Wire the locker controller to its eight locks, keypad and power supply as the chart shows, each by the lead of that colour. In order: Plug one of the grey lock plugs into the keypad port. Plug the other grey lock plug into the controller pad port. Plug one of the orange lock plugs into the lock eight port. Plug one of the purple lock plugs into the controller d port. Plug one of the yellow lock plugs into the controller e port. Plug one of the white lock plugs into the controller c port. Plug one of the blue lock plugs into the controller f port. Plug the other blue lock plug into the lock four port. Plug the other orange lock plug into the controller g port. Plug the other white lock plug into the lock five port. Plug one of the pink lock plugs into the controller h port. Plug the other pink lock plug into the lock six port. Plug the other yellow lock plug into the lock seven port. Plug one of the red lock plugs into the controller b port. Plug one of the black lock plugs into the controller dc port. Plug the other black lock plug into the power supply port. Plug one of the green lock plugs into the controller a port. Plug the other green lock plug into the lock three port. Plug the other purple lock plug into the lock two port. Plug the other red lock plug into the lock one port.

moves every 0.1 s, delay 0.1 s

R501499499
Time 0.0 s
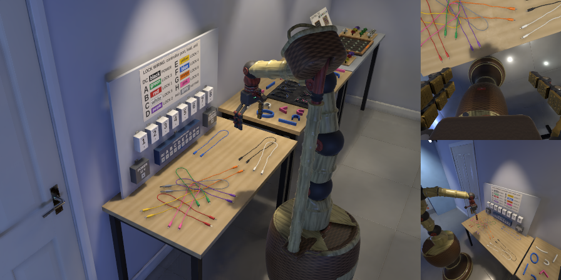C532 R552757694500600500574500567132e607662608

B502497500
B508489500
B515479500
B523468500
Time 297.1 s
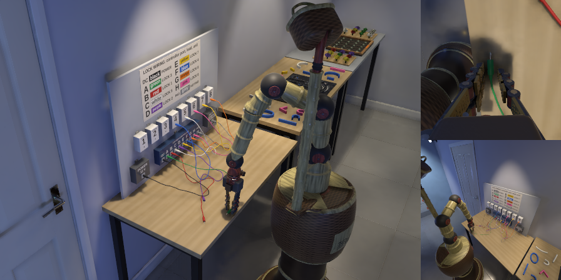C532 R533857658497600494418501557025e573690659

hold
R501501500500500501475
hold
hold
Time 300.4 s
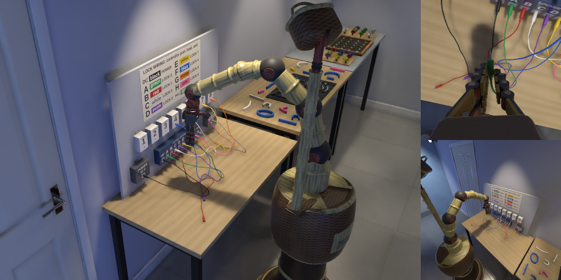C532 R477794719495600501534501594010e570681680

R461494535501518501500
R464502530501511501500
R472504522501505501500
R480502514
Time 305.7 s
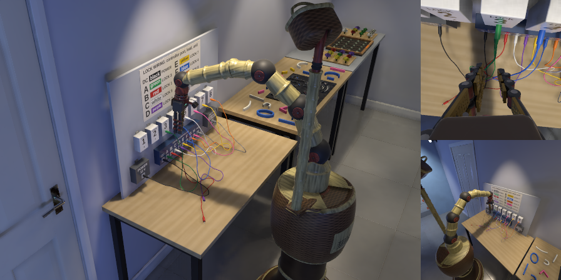C532 R469784724492600503528500596025e567683682

R517508476499465499500
R518506476499465499500
R519503474500465499500
R520504474500465500500
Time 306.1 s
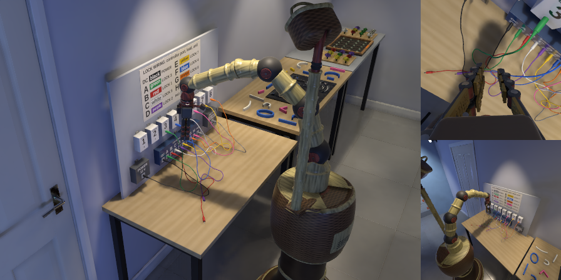C532 R476788714493600498478500597025e572679678

R520507475500465500500
R519514476499465499500
R518521475499465499500
R518528475500465500500
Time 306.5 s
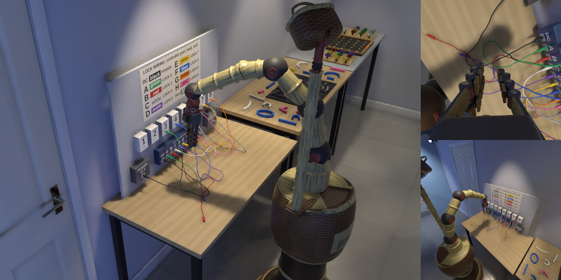C532 R483794703495600495432500574025e575678674

R519532475500465500500
R519533475500465500500
R518534476500465500500
R519535476500465500500
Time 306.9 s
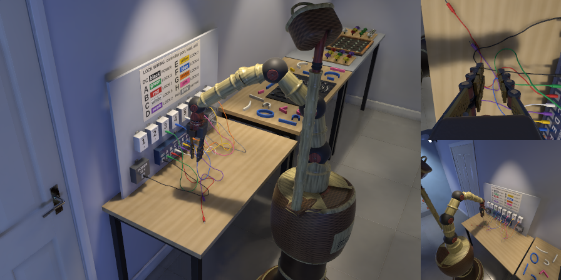C532 R491811691499600494403500525025e575679672

R518535476500465500500
R518532477500468500500
R515526480499473500500
R511516487499482500500
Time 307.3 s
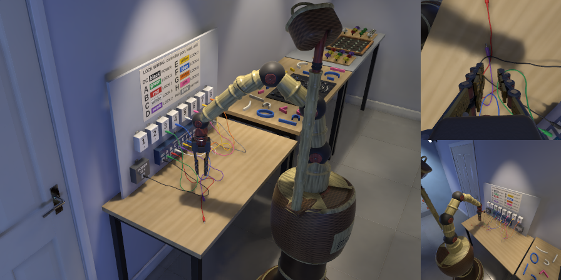C532 R497823683502600494401501485025e572682669

R506507495500491501500
hold
hold
hold
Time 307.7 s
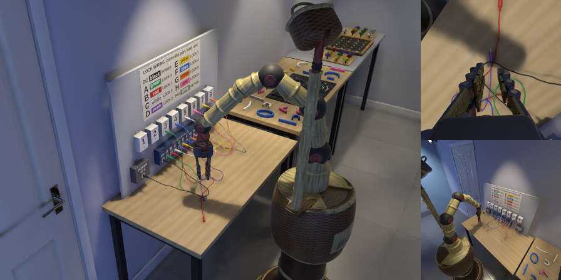C532 R498825682502600494403500477025e571683669

hold
R501514496500500500494
R502531492499500500500
R504544489
R503546490
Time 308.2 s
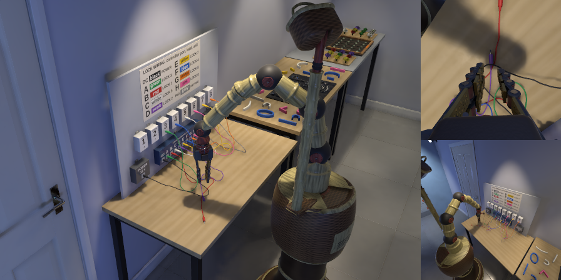C532 R499836679502600493403501477025e565688669

R503545493500499501500
R503541496
R502530498
R502520499
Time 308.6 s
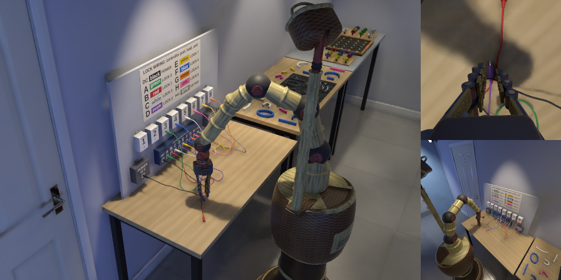C532 R499853677503600493403501476019e556698670

R501508500
hold
hold
hold
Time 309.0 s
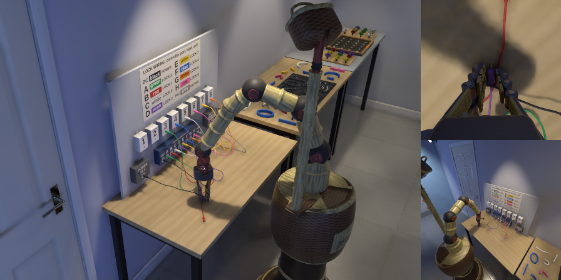C532 R499857677502600493403500476019e555700670

hold
R501499500500500500481
R501500500
hold
hold
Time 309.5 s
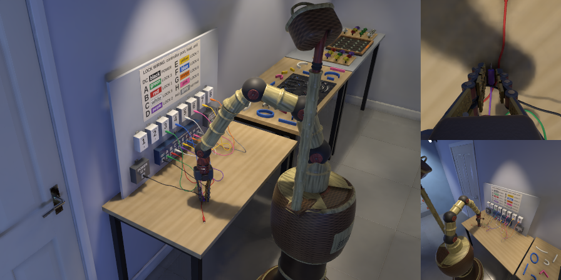C532 R499857677502600493403500476019e555700670

hold
hold
hold
hold
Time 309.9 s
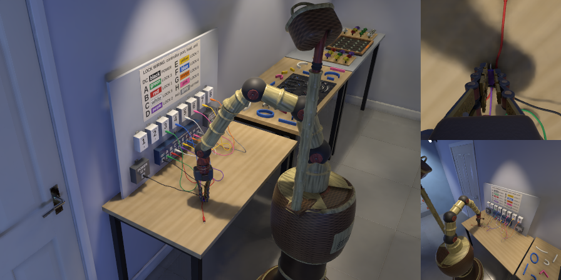C532 R499857677502600493403500476011e555700670

R510494492500496500500
R520490485500492500500
R530489485500487500500
R537491491500484500500
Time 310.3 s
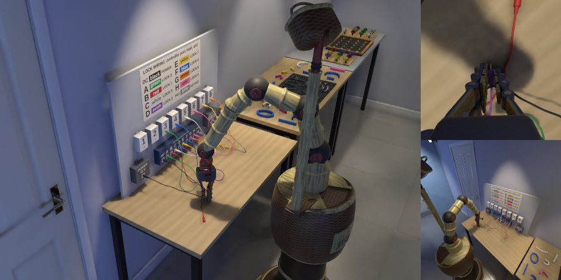C532 R506854672502600493406500466011e559696667

R536495506500483500500
R532497521500485500500
R528498531499487499500
R525500532500488499500
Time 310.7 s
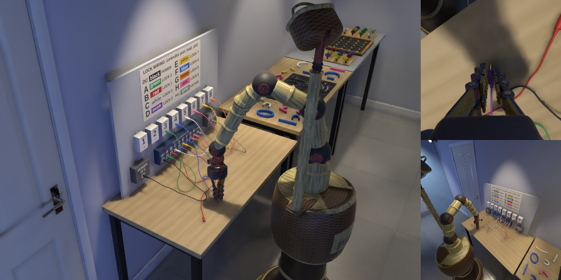C532 R520853679503600493416499446011e566692671

R518505525501491499500
R512509515501495500510
R506507507501498500509
hold
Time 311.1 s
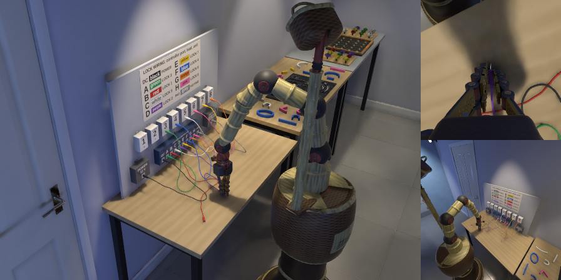C532 R525857687504600494421500439011e567694676

hold
hold
hold
R500498501
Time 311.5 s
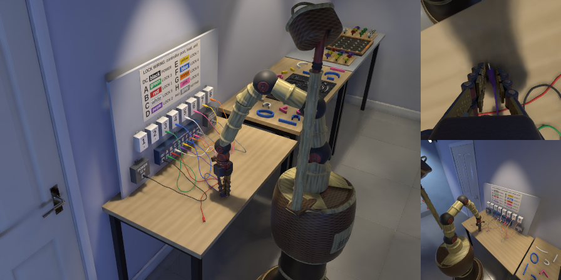C532 R525857687505600494421500439020e567694676

R495499507
R491500513
R493501511
R497502504
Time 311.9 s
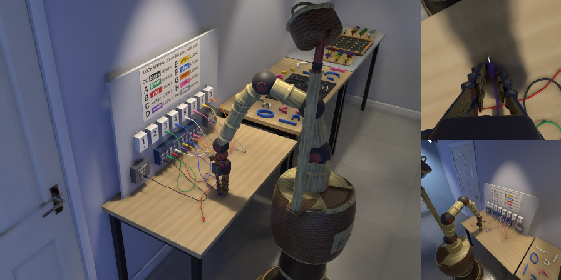C532 R522857691505600494421500439020e565695678

hold
hold
hold
R502500500500500500480
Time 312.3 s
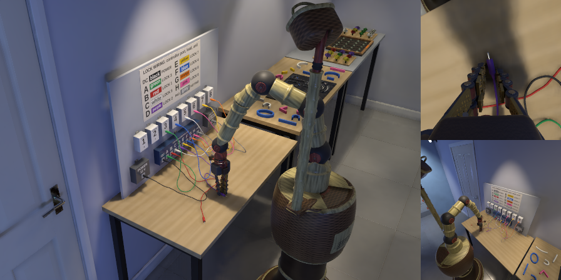C532 R522857691505600495421500439020e565696678

hold
hold
R501500499
R501500499
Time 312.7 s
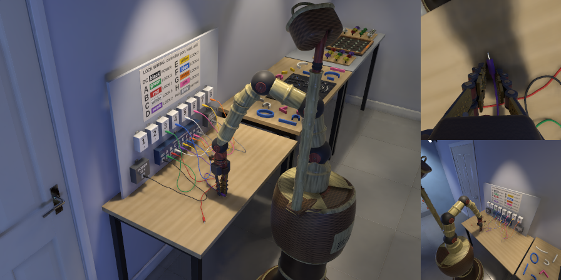C532 R522858691505600495421501439013e565696678

hold
hold
hold
hold
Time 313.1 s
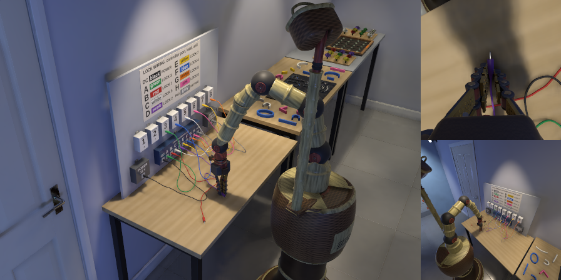C532 R522858691505600495421501439010e565696678

hold
R497480503499504500500
R492461507499509500500
R486444508500516501500
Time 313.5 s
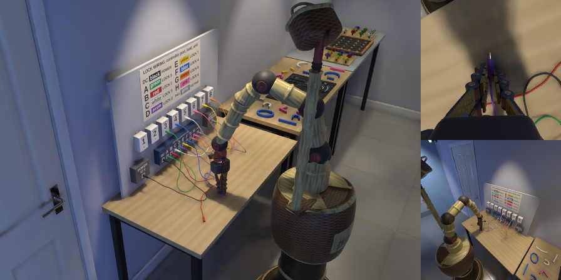C532 R520850692504600494417500444010e569691677

R484440506500522500500
R480436506500526500500
R478437506500528499500
R476441506500531499500
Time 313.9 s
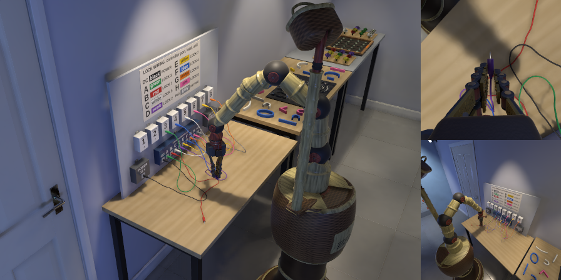C532 R511822695501600493402500481010e579680674

R474446506500534500500
R472458506500537500500
R471470507500538500500
R471481507500537500500
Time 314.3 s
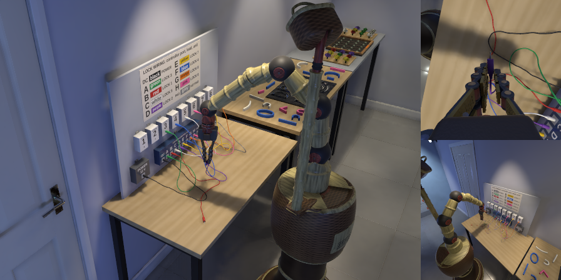C532 R500808697498600494404500527010e581677673

R471485507500537500500
R472486507500537500500
R472485507500538501500
R472485507501538501500
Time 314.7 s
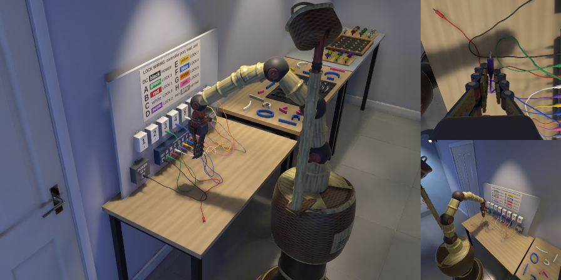C532 R487803700496600495432501573010e575679674

R473486507501537500500
R472486506500537500500
R472486507500537501500
R472487507500537501500
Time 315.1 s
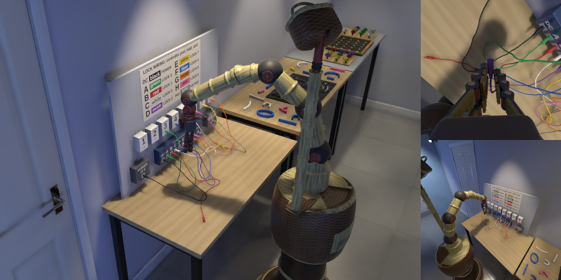C532 R475797703495600499480500598010e569682675

R472486507500538500500
R472486507500538500500
R470488509500536501500
R467495513500530501500
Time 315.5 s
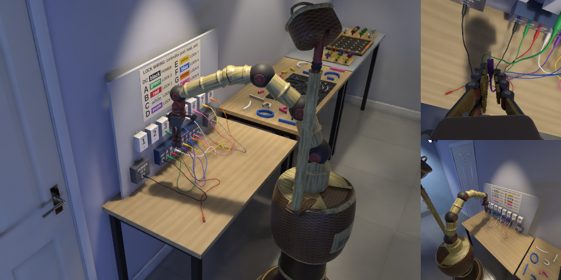C532 R462793707495600502533500594010e560687676

R464501516500523500500
R469503517500513500500
R477502514
R490499507
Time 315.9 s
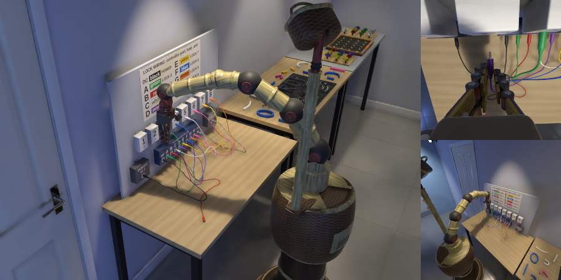C532 R448794713497600502553500585010e549698680

R499497502
hold
hold
hold
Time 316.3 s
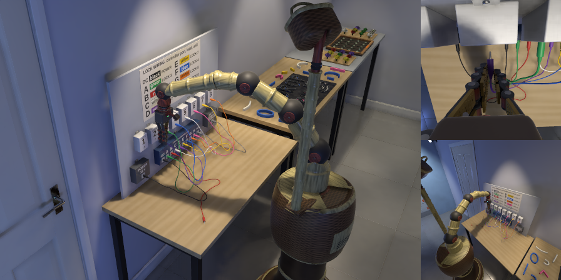C532 R447794714495600503553500585010e549698681

R497499503501498500500
R494499506501497501500
R493499506
R494498505500499500500
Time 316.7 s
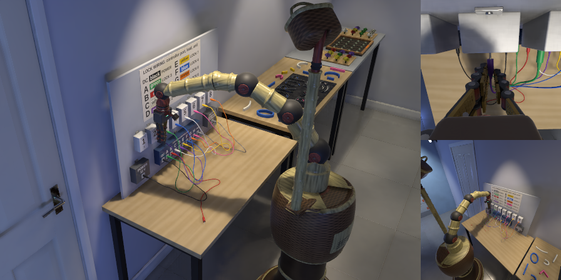C532 R444794716495600503550500586010e547700682

R495497504
R495498505
R493498505
R492498506
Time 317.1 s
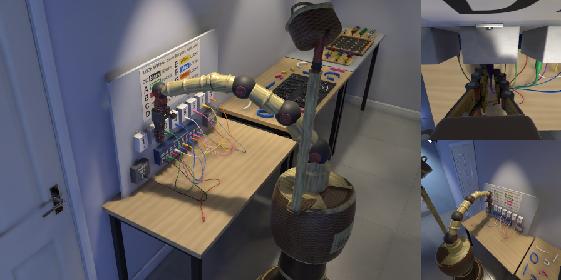C532 R443794717496600503550499587010e544703683

R491497506
R490497507
R493497506
R493497505
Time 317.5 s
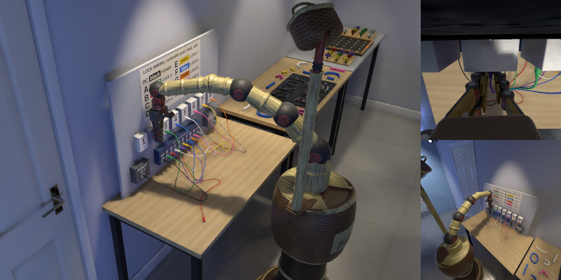C532 R441794718498600502550499587010e541707684

R496498504
R498498502
R499498502
hold
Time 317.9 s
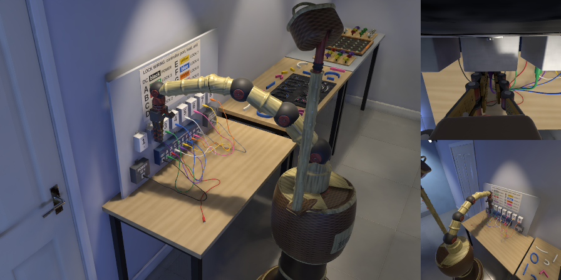C532 R441794718497600502550500587010e542706684

hold
R498498502501500502515
hold
hold
hold
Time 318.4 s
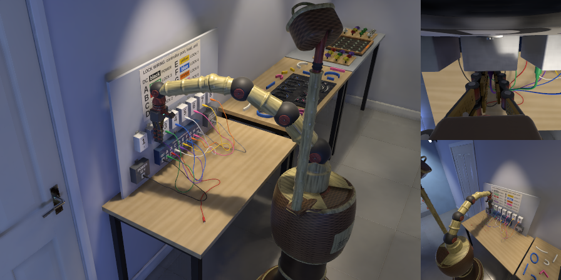C532 R440794718496600503550500587014e542706684

hold
hold
R510489495
R520478489
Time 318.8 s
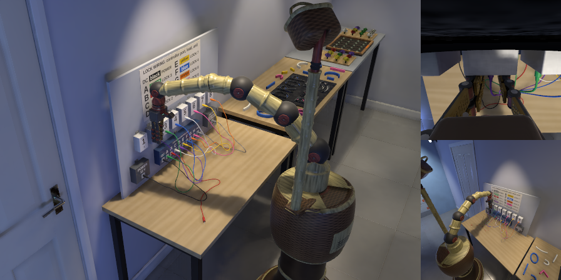C532 R441794718495600503550500587026e544703683

R532471479500496501500
R543476468500490500500
R544488462500480500500
R537499460500471499500
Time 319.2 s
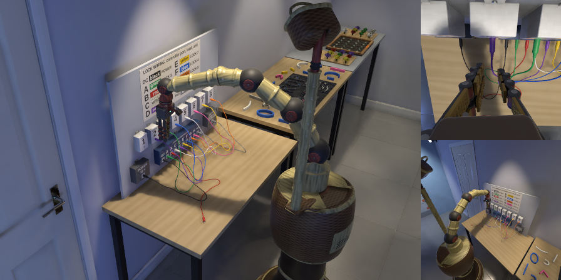C532 R454785708494600503541500591026e559687675

R530506461500465499500
R526508461499462499500
R527506461499462499500
R528505461499463500500
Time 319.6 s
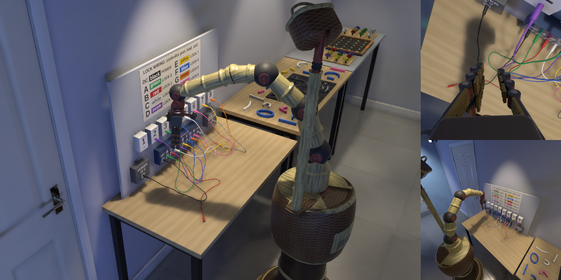C532 R467788691493600500491499600026e569680668

R529508461500463500500
R528514461500463500500
R527523462499463499500
R527531462499463499500
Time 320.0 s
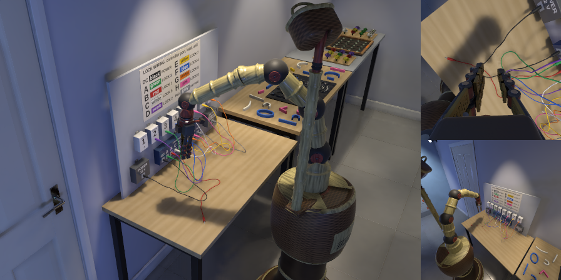C532 R478793675494600497441499581026e576676663

R528537462499462500500
R528538461499463500500
R528538462499463500500
R528538462499463500500
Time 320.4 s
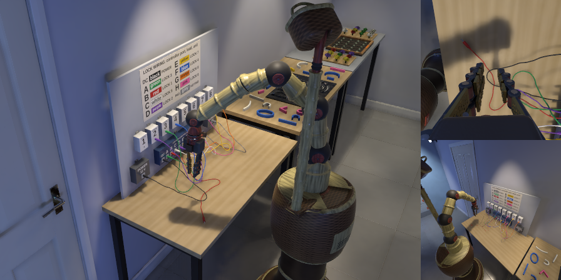C532 R489809659497600494408500538026e576678658

R526536465499466500500
R522530470499471500500
R515520480499480500500
R509508491500490500500
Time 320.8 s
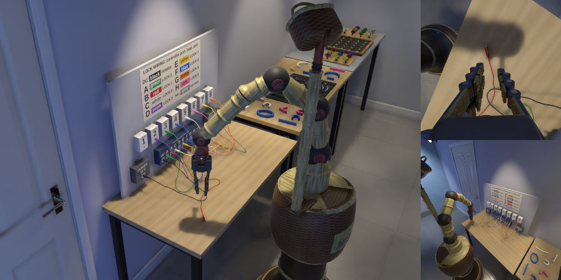C532 R499824645501600493400500493026e573681653

hold
hold
hold
hold
